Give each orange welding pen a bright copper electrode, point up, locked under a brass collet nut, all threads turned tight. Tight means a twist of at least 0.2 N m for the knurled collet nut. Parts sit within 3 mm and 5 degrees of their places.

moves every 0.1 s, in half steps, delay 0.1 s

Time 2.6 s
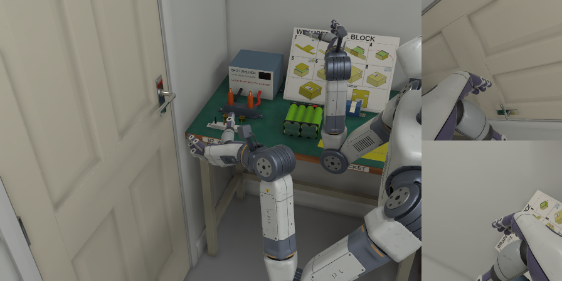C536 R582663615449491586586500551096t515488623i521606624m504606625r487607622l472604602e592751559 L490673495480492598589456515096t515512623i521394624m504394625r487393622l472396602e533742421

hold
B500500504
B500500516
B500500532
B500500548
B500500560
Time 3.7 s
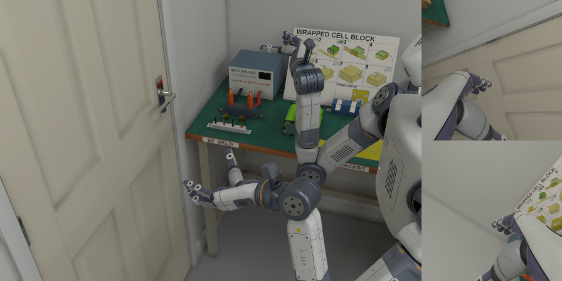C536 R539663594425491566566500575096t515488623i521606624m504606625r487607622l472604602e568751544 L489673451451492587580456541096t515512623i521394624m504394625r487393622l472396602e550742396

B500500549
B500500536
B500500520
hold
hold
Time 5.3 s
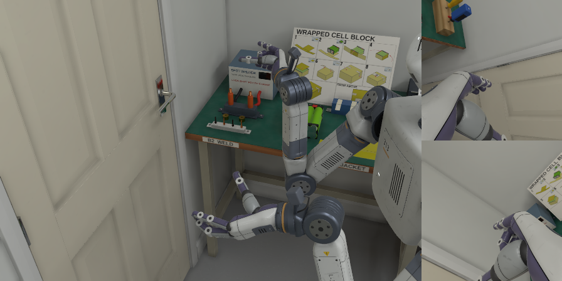C536 R523663580417491555555500583072t515488623i516604624m505545584r489541581l479542588e557751533 L493673432439492579573456552096t515512623i521394624m504394625r487393622l472396602e563742384

Rm501500495r500500498l500500492
Rr500500498
R501498502503502501500m500500498l500500498
R505494506505504502500r500500498l500500498
R511488514510510502500l500500498
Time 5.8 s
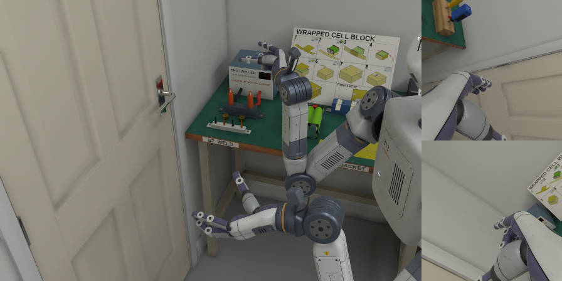C536 R523663580417491555555500583072t515488623i515605624m507544575r490540568l479538563e557751534 L493673432439492579573456552096t515512623i521394624m504394625r487393622l472396602e563742384

R519480522515514504500e510504520
R526470525523520507500e517508525
R528462526530524508500l500501499e523508533
R534452524537526507500e529508546
R536444518545528505500e534508552
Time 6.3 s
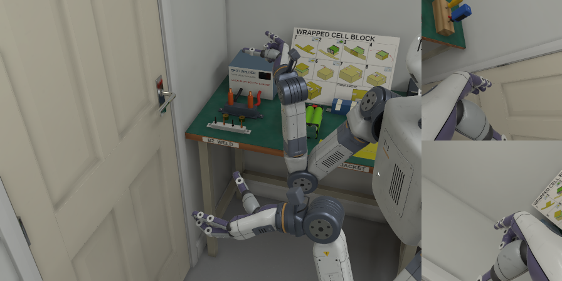C536 R528656585426478564567490574072t515488623i515605624m506544575r490540567l479539560e560752539 L493673432439492579573456552096t515512623i521394624m504394625r487393622l472396602e563742384

R534436510553528503500e539506559
R529432499563528501500e545506565
R521430483567526496500e549502570
R507432468575524490500e554496574
R487438455578520482500e558490574
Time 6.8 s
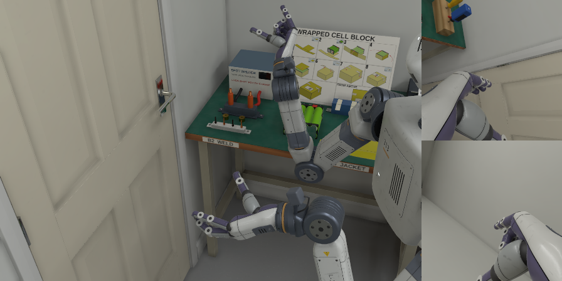C536 R537639587441447561581462545072t515488623i515605624m506544575r490540567l479539560e570753554 L493673432439492579573456552096t515512623i521394624m504394625r487393622l472396602e563742384

R460460450579514471500e563488572
R432488451575508457500e569486569
R408520456570504446500e574486566
R391550468564500436500e573480564
R384578485557500426500e574474562
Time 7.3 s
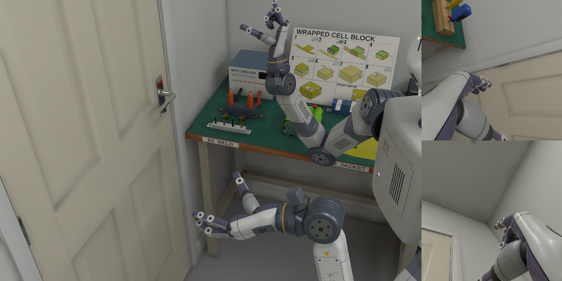C536 R524632574429436528566425499072t515488623i515605624m506544575r490540567l479539560e585750571 L493673432439492579573456552096t515512623i521394624m504394625r487393622l472396602e563742384

R385602505549502418500e573466560
R392622525541504411500e568458558
R408638549532508409500e562454554
R427648573524516408500e556452551
R451644591517522412500e549450545
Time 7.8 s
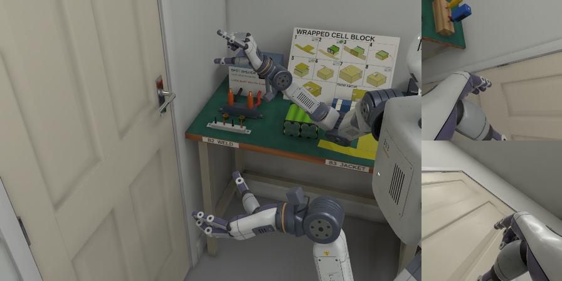C536 R496659576401491513504407463072t515488623i515605624m506544575r490540567l479539560e602742586 L493673432439492579573456552096t515512623i521394624m504394625r487393622l472396602e563742384

R474638606510530415500e542446542
R498624614506536420500e534446539
R515612619502542426500e528444535
R530592617500544436500e522446532
R543574612499546443500e518446529
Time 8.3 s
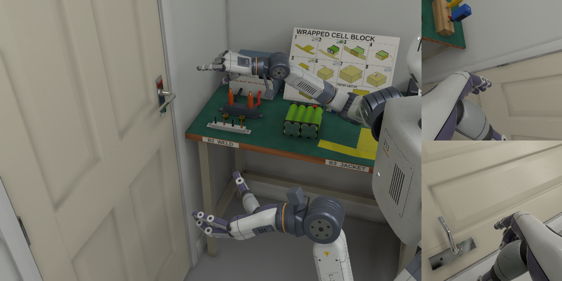C536 R492695603425554538435433465072t515488623i515605624m506543575r490540567l479539560e612728596 L493673432439492579573456552096t515512623i521394624m504394625r487393622l472396602e563742384

R551556604500546449500e512450525
R554540594500546458500e506454522
R553528581500544464500e502458519
R550518567502540472500e501464515
R544508554502534477500e500468513
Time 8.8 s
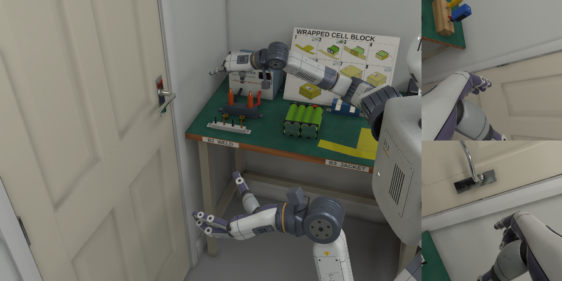C536 R506710629471576558406466498072t515488623i515605624m506543575r490540567l479539560e616717602 L493673432439492579573456552096t515512623i521394624m504394625r487393622l472396602e563742384

R538504542501528484500e500474509
R529500533501522488500e497478508
R519502522500516491500
R511502510502510495500
R504498503
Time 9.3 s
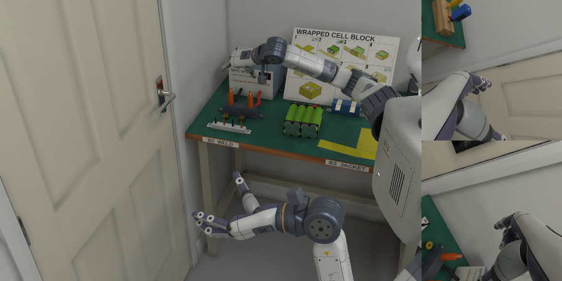C536 R515711639495578562404479519072t515488623i515605624m506543575r490540567l479539560e616711604 L493673432439492579573456552096t515512623i521394624m504394625r487393622l472396602e563742384

hold
hold
hold
R491524500498502496500t500506501i500489501
R479548499497506493500t500512501i500484501
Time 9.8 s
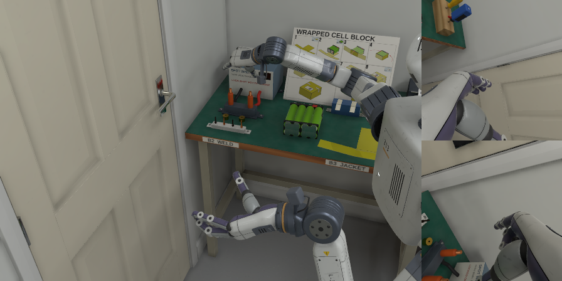C536 R516711640497578563404480521071t515488623i515604624m506543575r490540567l479539560e616711604 L493673432439492579573456552096t515512623i521394624m504394625r487393622l472396602e563742384

R468572498495508489500t500515501i500486501
R462582494496508487500t500512500i500487500
R459590493496510487500t500512500i500487500e462450514
R459590493496510487500t500513500i500488500e456436515
R460590495494510487500t500512500i500488500e442420513
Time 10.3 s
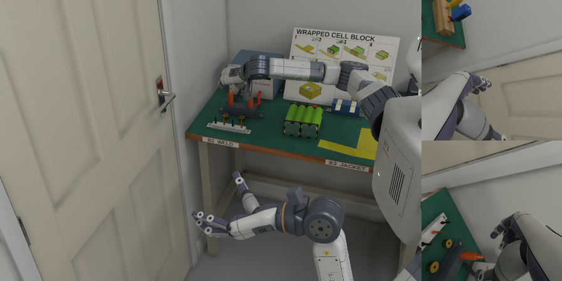C536 R508730639510580559405491529037t515509624i515579625m506543575r490540567l479539560e609704607 L493673432439492579573456552096t515512623i521394624m504394625r487393622l472396602e563742384

R462588496494510487500t500510500i500488500e430400507
R470570497496508491500t500509500i500488500
R479552497497506493500t500509500i500495500
R488528497t500510500i500496500
Rt500503499i501494499m500500499r500501499
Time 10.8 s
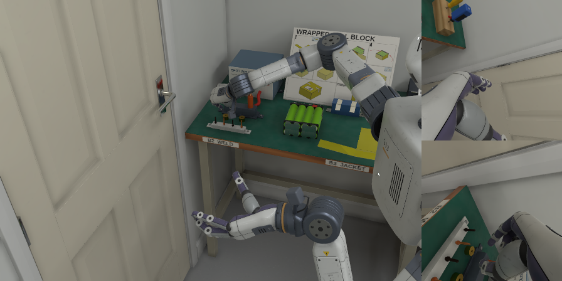C536 R501748638522580555407500536014t515525625i515564626m506543574r490540567l479539560e592680608 L493673432439492579573456552096t515512623i521394624m504394625r487393622l472396602e563742384

R500502500t501514495i503482494m500500497r500500498l500500498
Rt500504499i500496499m499500500r500500499l501500500
Rt501513497i501491497m500500499r500500498l501500499
R497508499t499496502i498510503m500500502r500500501l500500501
R496526497t500500501i500502500m501500500r500500501
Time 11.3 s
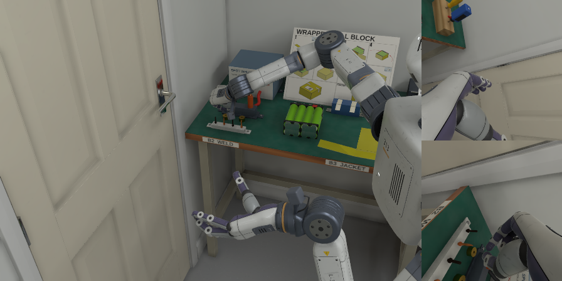C536 R501749638521581555407500536000t516538622i517552622m506543573r490540565l479539559e590678607 L493673432439492579573456552096t515512623i521394624m504394625r487393622l472396602e563742384

R496542497t499494502i498509502m500500501
R496548497501498502500
R497542499i499505502
R500536500
R500524500
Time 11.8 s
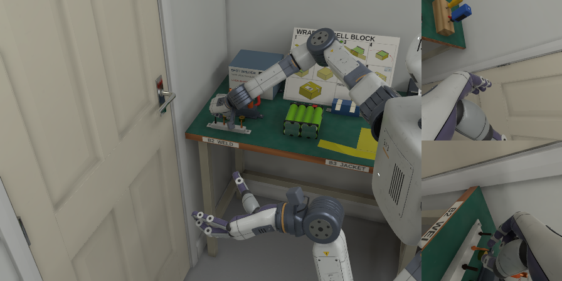C536 R500758637520581556406500535006t515532624i515562625m506544574r490540566l478539559e584675605 L493673432439492579573456552096t515512623i521394624m504394625r487393622l472396602e563742384

hold
R500502500
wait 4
R501500502
hold
hold
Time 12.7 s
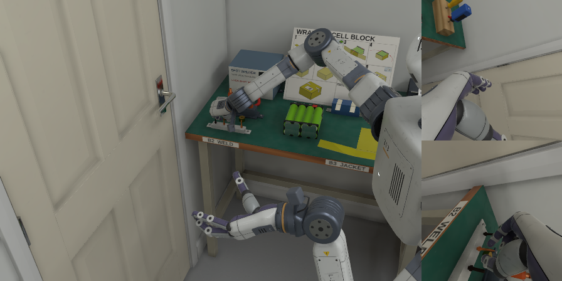C536 R500761637520581556406499535006t515532624i515562626m506544574r490540566l478539559e582675605 L493673432439492579573456552096t515512623i521394624m504394625r487393622l472396602e563742384

hold
R498500501
R499502503t500504501i501494500
hold
Rt500505500i501493500
R498500501t500506500i500494500
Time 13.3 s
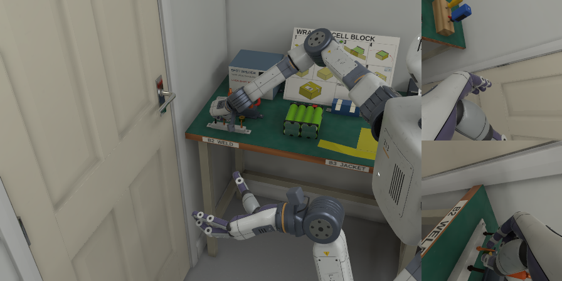C536 R500761638520581555406499535001t515534625i516558626m506544574r490540566l478539559e582675605 L493673432439492579573456552096t515512623i521394624m504394625r487393622l472396602e563742384

R498496501t500506499i500494499
R500484500t500502499i500497499
R500468500t501504498i501494498m500500499r500500499l501500499
R500460500m500500497r500501498l501500498
R500462500r500500497l500500497
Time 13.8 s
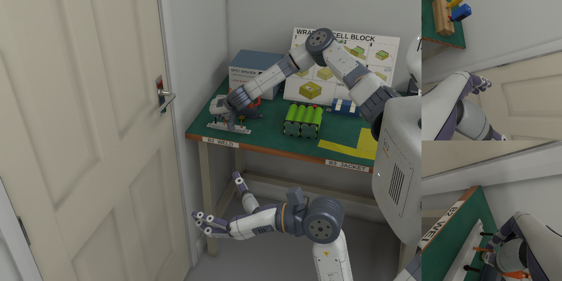C536 R500758638520581556406499535000t515538624i516553626m506544574r490540566l479539559e584675605 L493673432439492579573456552096t515512623i521394624m504394625r487393622l472396602e563742384

R502478499t500504499m500500497r500500497
hold
Rr500501499
Rm500500499
hold
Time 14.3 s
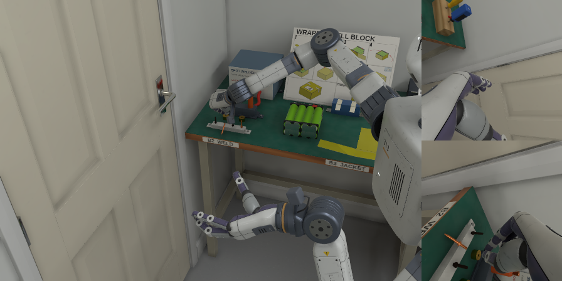C536 R500753638520581555406499535000t515539624i517551625m506544570r490540562l478539556e587676606 L493673432439492579573456552096t515512623i521394624m504394625r487393622l472396602e563742384

Rl500501499
hold
Rt500501500i501500500
Rt500490502i499514503m500500501l501500500
Rt500475503i498529503m500500502r500500501l501499501
Rt500457500i498541500m500500504r500500502l500500502
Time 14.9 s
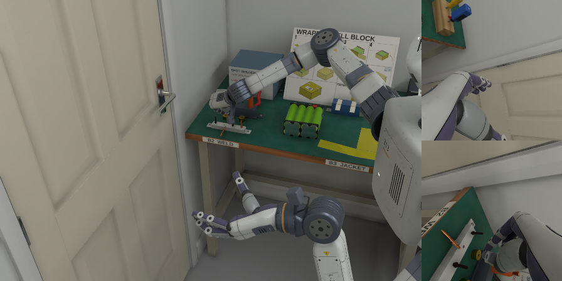C536 R500753638520581556406499535000t515537625i517555626m506544570r490541562l478540556e587676606 L493673432439492579573456552096t515512623i521394624m504394625r487393622l472396602e563742384

Rt500463498i499537496m500500502r500499503l500500502
Rt500477497i500523496m500500502r500499503l500500502
Rt500488497i500512497m500500502
hold
Rl500499501
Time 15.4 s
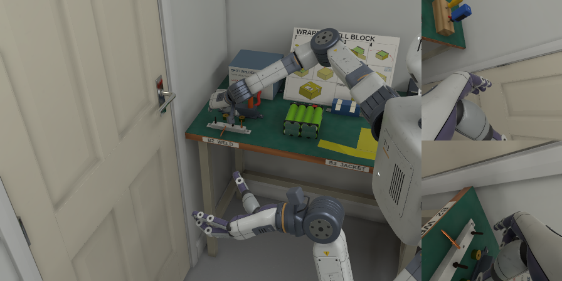C536 R500753638520581556406499535066t515492624i515603625m506543573r491540565l479540558e587676606 L493673432439492579573456552096t515512623i521394624m504394625r487393622l472396602e563742384

R500508496500504500500t500514501i500488502
R498520487497508499500t500516500i500488502
R496532478496512500500t500514497i500489500
R494542470493516503500t500509491
R496544469493516503500t501511484i500499497
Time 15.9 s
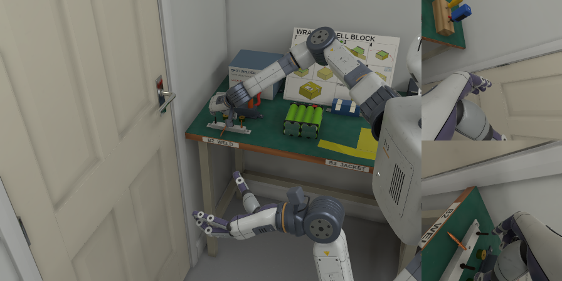C536 R499756636523581553408500539048t515504623i515591628m506544575r491540566l478539559e582673604 L493673432439492579573456552096t515512623i521394624m504394625r487393622l472396602e563742384

R498536477495512503500t501510486i500493487
R499522485496508500500t501511491i501489482
R499510494t501510497i502491485
R499502498500502500500t501512499i501491494
Rt501509500i501490499
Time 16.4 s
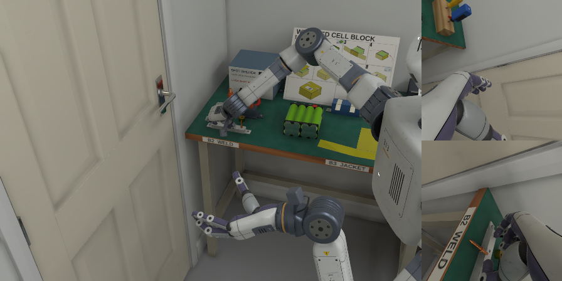C536 R499764630526584547412501548024t517521606i516578609m506544575r491540566l478539559e574672601 L493673432439492579573456552096t515512623i521394624m504394625r487393622l472396602e563742384

Ri501488500
Ri501495500
Rt500502500i501495500
Rt499494499i500498499m500500499
Rt499496499i500496499m500500497r500501498l501501498
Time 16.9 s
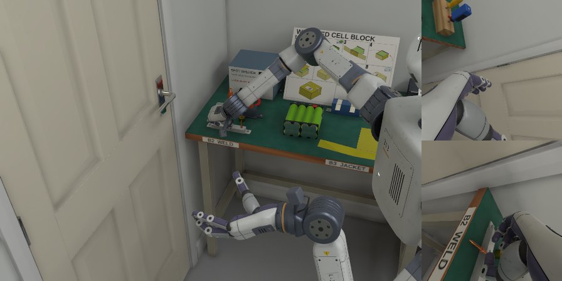C536 R499764630526584548412500548009t518531607i518566608m506544575r491540566l478539559e574672601 L493673432439492579573456552096t515512623i521394624m504394625r487393622l472396602e563742384

Rt500498500i500499500m499500500r499500500l501500500
Rt500502500i500499500m500500499r500500499l500500499
Rt501502501i500500501m500500502r500500501l500500501
Rt500501500i500498500m500500501
Rt500501499m500500499r500500499l500500499
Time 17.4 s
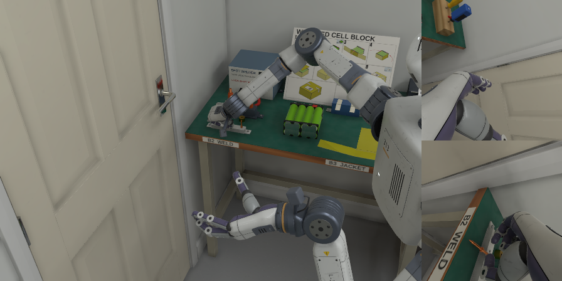C536 R499764630526584548412500548009t517529606i518562608m506543574r490540565l479539559e574672601 L493673432439492579573456552096t515512623i521394624m504394625r487393622l472396602e563742384

Rt500501500i500499500m500500501r500500501l500500501
Rt500502500i500501500m500500501l500500501
R500502500
R498512501498500501500t500501500e488492493
R498522501495502503500e476488487
R496526502
R497526499
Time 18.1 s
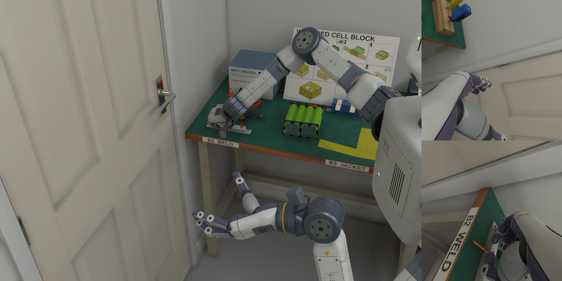C536 R499767630526585546413500549006t517531606i518563608m506543574r490540566l479539560e572671600 L493673432439492579573456552096t515512623i521394624m504394625r487393622l472396602e563742384

R500524500498500501500
R500520500e485500492
R500512500
hold
hold
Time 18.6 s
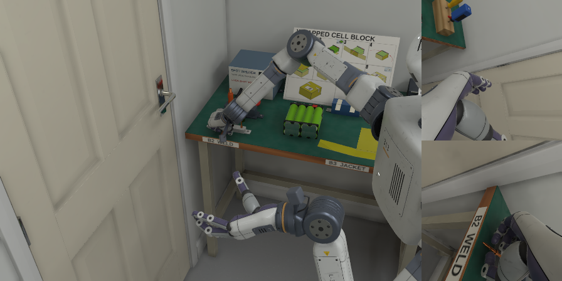C536 R498771630526586545413500549006t517531606i518563608m506543574r490540566l479539560e567671598 L493673432439492579573456552096t515512623i521394624m504394625r487393622l472396602e563742384

R500500500
hold
Rt500505500i500495500
hold
Ri501495500
Ri501495500
Rt500501500i501495500
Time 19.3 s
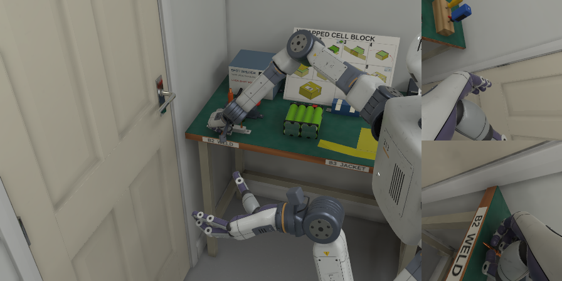C536 R498771630525586545413500549000t517536606i518558608m506543574r490540566l479539560e567671598 L493673432439492579573456552096t515512623i521394624m504394625r487393622l472396602e563742384

Rt500497500i500495499
Rt500499500i500498499r500500499
Rt501503498i501497498m500500497r500500497l500500498
Rl501500497
Ri500497499m500500497r500500497
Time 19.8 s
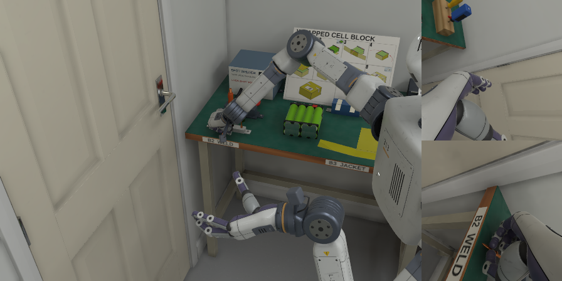C536 R498771630525586545413500549000t518536606i519553607m506543573r490540565l478539559e567671598 L493673432439492579573456552096t515512623i521394624m504394625r487393622l472396602e563742384

Rt500503499m500500497r500500497l501501497
Rm500500497r500500497
Ri501497498m500500497r500500497l500500498
Ri501496498m500500497r500501497l500500498
R500494500m500500497l500500498
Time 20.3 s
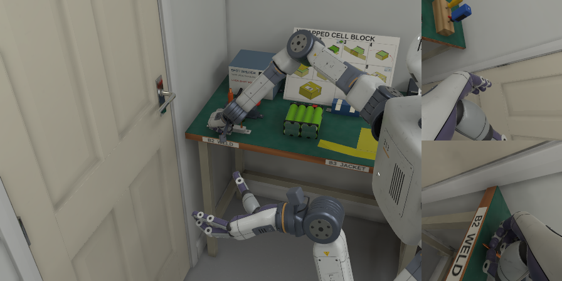C536 R498771630525586545413500549000t518537606i519552608m506543568r490540560l479540554e567671598 L493673432439492579573456552096t515512623i521394624m504394625r487393622l472396602e563742384

R500486500
R501480502t500504499m500501498r499501499l500501499
R501476502
R502474504
R503472505
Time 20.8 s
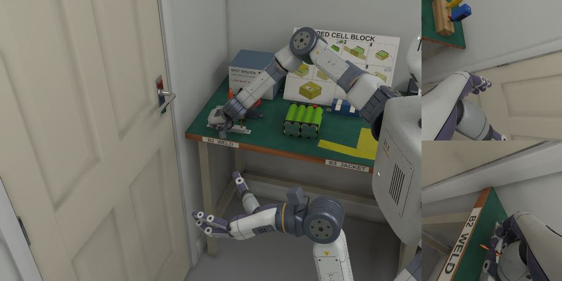C536 R498768630525586545413500549000t518537606i520552608m506544564r490542558l479541553e570670599 L493673432439492579573456552096t515512623i521394624m504394625r487393622l472396602e563742384

R503480505
hold
hold
hold
R497496499 L500496500
R500482500e497482499 L500484500e500484500
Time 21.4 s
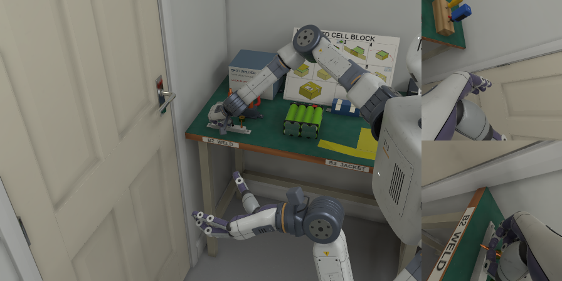C536 R499764631525586545413500549000t518537606i519552608m506544564r490542558l478541552e572669600 L493673432439492579573456552096t515512623i521394624m504394625r487393622l472396602e563742384

R500466500e497464499 L500466500e500466500
R500452500e500452500 L500452500e500452500
R500450500e500452500 L502450499e498450501
R500456500e500454500 L500456500e502456499
R500470500e497466499 L500468500e504468500
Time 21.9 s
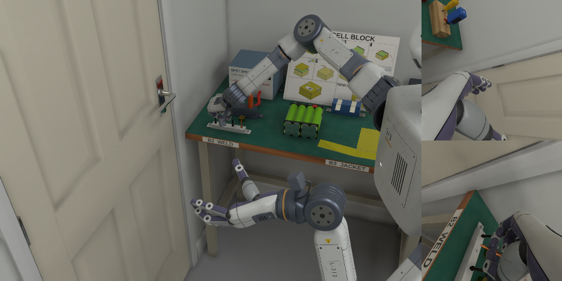C536 R499755631525586545413500549000t518537606i519552608m506544564r490542558l478541552e572661600 L493664432439492579573456552096t515512623i521394624m504394625r487393622l472396602e563734384

Re497484499
R500496500
hold
hold
hold
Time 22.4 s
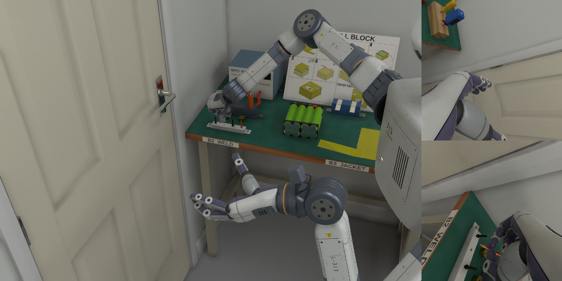C536 R499751631525586545413500549000t518537606i519552608m506544564r490542558l478541552e572656600 L493660432439492579573456552096t515512623i521394624m504394625r487393622l472396602e563730384

R504492505498502510500
R509486509496504520500
R514480515492504529500
R516476519490504534500
R515478517488504535500
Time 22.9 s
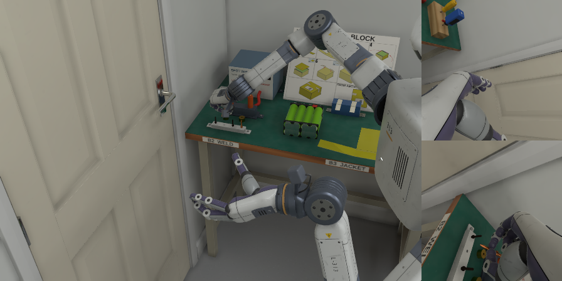C536 R500748633514590541415490551000t518537606i519552608m506544564r490542558l478541552e581659604 L493660431440492579574456552096t515512623i521394624m504394625r487393622l472396602e563730384

R512482512489504532500e623660516
R510482511490504534500e599652494
R513476518492506535500
R516476519491506537500
R519476520490506538500
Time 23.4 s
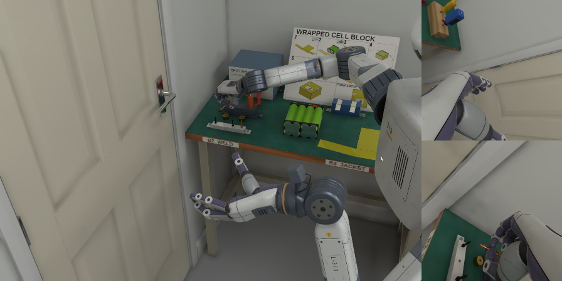C536 R502744636491594533421473555000t518537606i519552608m506544564r490542558l478541552e608691607 L493660432439492579573456552096t515512623i521394624m504394625r487393622l472396602e563730384

R519476520490506538500
R516476519489506537500
R515478517489506537500
R515478517490506538500
R517478516490506538500
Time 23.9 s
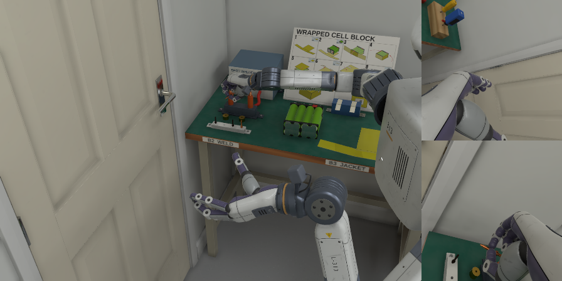C536 R505737641460588525438453563000t518537606i519552608m506544564r490542558l478541552e621707600 L493660432439492579573456552096t515512623i521394624m504394625r487393622l472396602e563730384

R515478517490504538500
R515480517490506538500e521546465
R515482517490506538500e515550462
R515482517489508537500
R514484515491510536500
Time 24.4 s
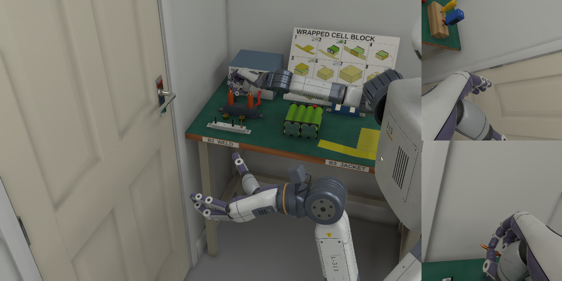C536 R508731645434572521459442571000t518537606i519552608m506544564r490542558l478541552e627720591 L493660432439492579573456552096t515512623i521394624m504394625r487393622l472396602e563730384

R516488515491512536500
R516490515491512537500
R516492515491514537500
R516494515492516535500
R518498514492518533500
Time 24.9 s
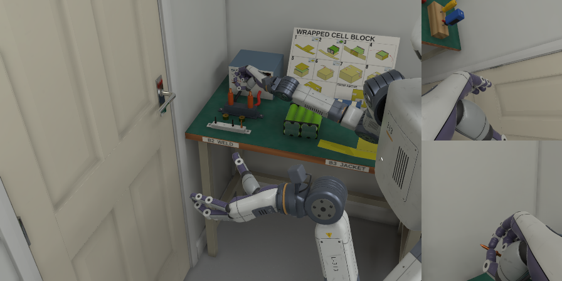C536 R511727648418553523483439578000t518537606i519552608m506544564r490542558l478541552e624736577 L493660432439492579573456552096t515512623i521394624m504394625r487393622l472396602e563730384

R518498514492518533500
R517500512492518533500
R515500513492520533500
R515502513492522533500
R516502510492522533500
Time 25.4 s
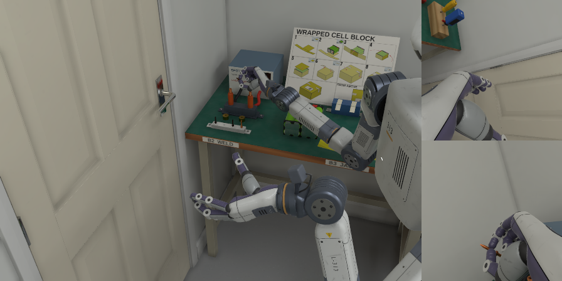C536 R515726652410528535515446583000t518537606i519552608m506544564r490542558l478541552e610749559 L493660432439492579573456552096t515512623i521394624m504394625r487393622l472396602e563730384

R516506510491524531500
R517506512492524530500
R515506513492524530500
R516506510492524529500
R516508510490526529500
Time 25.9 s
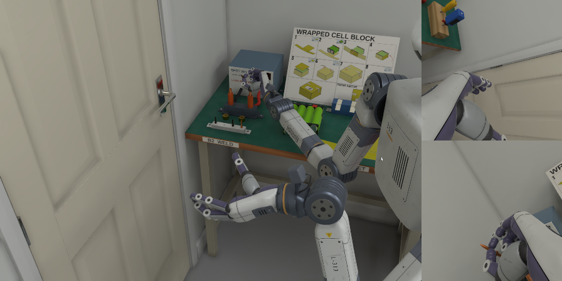C536 R519726655413509549542458580000t518537606i519552608m506544564r490542558l478541552e587752542 L493660431439492579573456552096t515512623i521394624m504394625r487393622l472396602e563730384

R516506510491526531500
R514506511491524531500
R514504511492524529500
R514506511492524529500
R512508512491526531500
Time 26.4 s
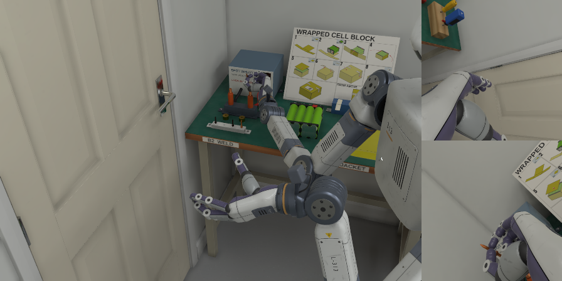C536 R524727659427491568568480571000t518537606i519552608m506544564r490542558l478541552e564744531 L493660432439492579573456552096t515512623i521394624m504394625r487393622l472396602e563730384

R511518510492522529500
R509528509493520523500
R508536507495512513500
R504534505496506506500
R504526503
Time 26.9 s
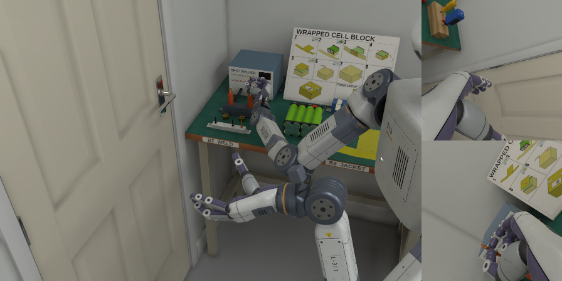C536 R527732661441482579580498560000t518537606i519552608m506544564r490542558l478541552e551734530 L493660431439492579573456552096t515512623i521394624m504394625r487393622l472396602e563730384

hold
hold
hold
R497502499
R496504497
R496506497t501503499i501496497r500501499
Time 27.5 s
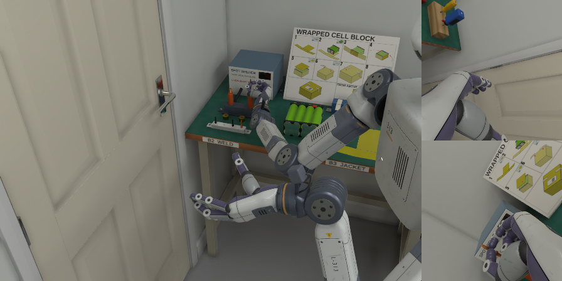C536 R527735662441482579581498559000t518537606i519552608m506544564r490542558l478541552e551734531 L493660431439492579573456552096t515512623i521394624m504394625r487393622l472396602e563730384

R499506498
R500508500
R501508502
R500508500
R500506500
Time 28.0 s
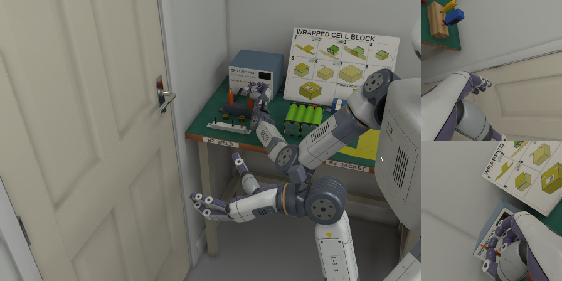C536 R527737661441482579581498559000t518537606i520552608m506544564r490542557l478541552e552735531 L493660432439492579573456552096t515512623i521394624m504394625r487393622l472396602e563730384

Re496496500
hold
hold
hold
hold
